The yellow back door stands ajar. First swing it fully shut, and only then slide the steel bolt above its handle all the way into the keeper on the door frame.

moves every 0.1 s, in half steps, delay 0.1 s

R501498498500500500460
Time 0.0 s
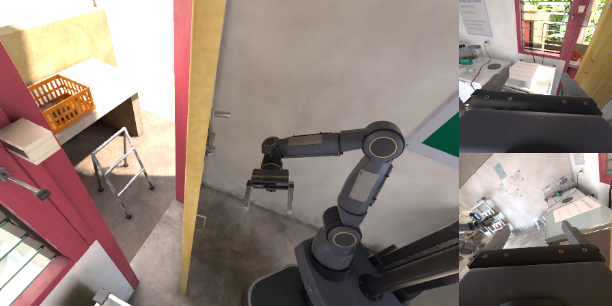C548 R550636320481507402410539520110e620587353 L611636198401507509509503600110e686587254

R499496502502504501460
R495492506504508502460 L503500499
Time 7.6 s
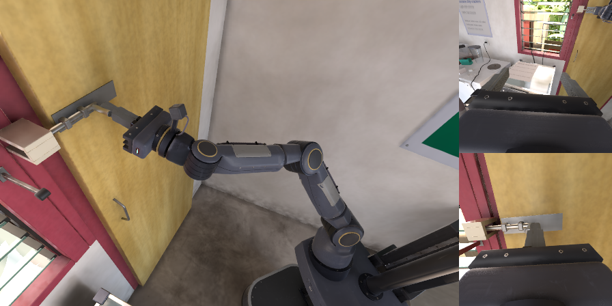C548 R446580342408480533534500594000e571609349 L611636198401507509509503600110e686587254

hold
hold
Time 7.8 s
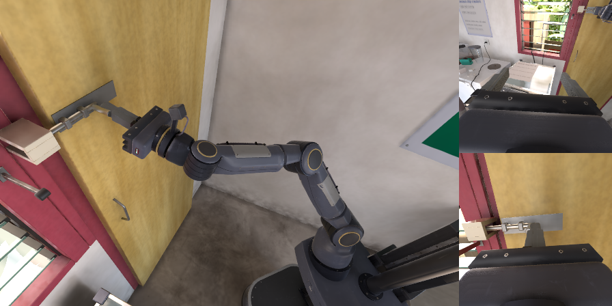C548 R446580342408480534534500594000e571609349 L611636198401507509509503600110e686587253

R490500480
R495498491
R505498509
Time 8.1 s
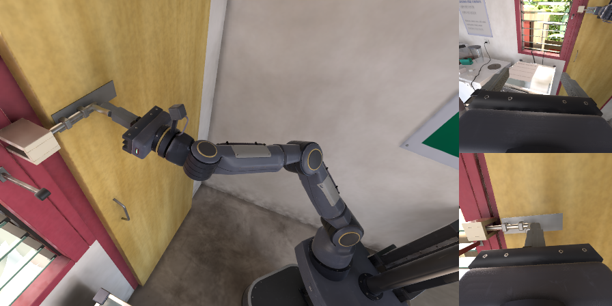C548 R446580342408480533534500594000e571608349 L611636198401507509509503600110e686587253

R515498520
R541498516
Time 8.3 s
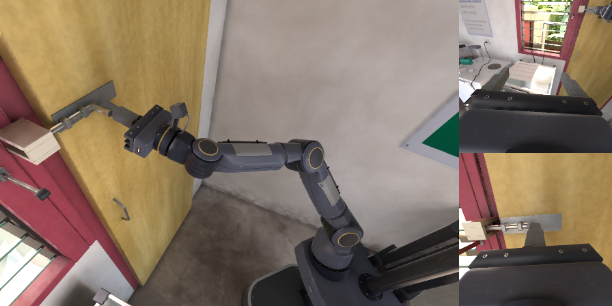C548 R446580343407480531532500595000e574607352 L610636197401507509509503600110e686587253

R573496506500498500540
R593494487500500500540
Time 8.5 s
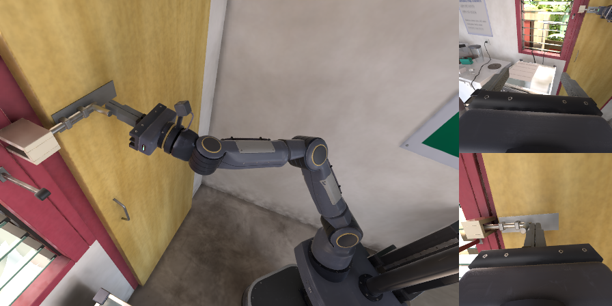C548 R449580344407480530531500595000e577605354 L610636197401507509509503600110e686587253

R595496473500500500540
R588500465500500500540
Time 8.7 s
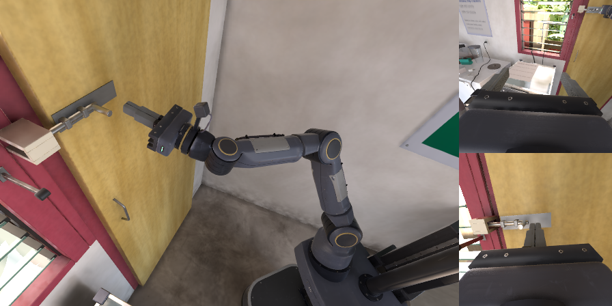C548 R462580343407480530531500595007e590597357 L610636198401507509509503600110e686587254

R576500468500500500540
R553498473500500500540
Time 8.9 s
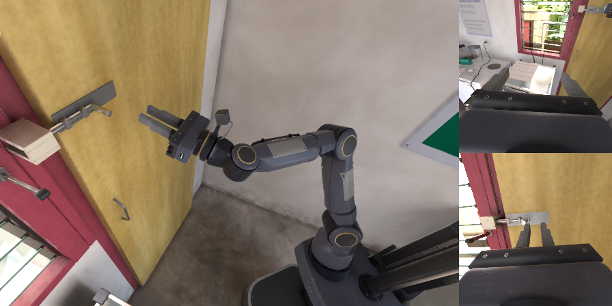C548 R471580339407480530530500595036e597594357 L610636198401507509509503600110e686587254

R532498484500500500540
R514500494498500499540
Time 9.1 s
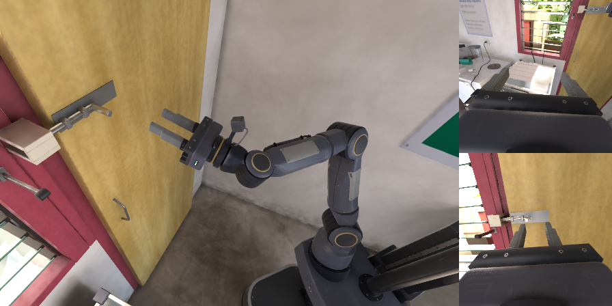C548 R475580337407479530530500595040e599593356 L610636198401507509509503600110e686587254

R507498499500500500540
R503498499500500500540
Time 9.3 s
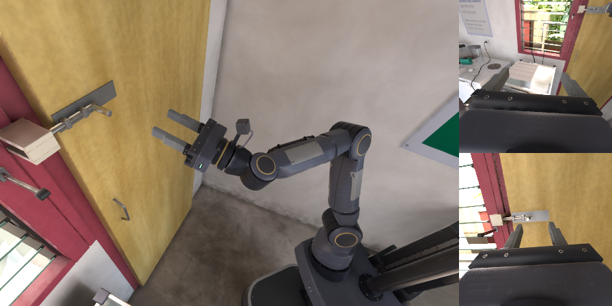C548 R477580337407480530530500595061e600592356 L610636198401507509509503600110e686587254

R502498501500500500535
hold
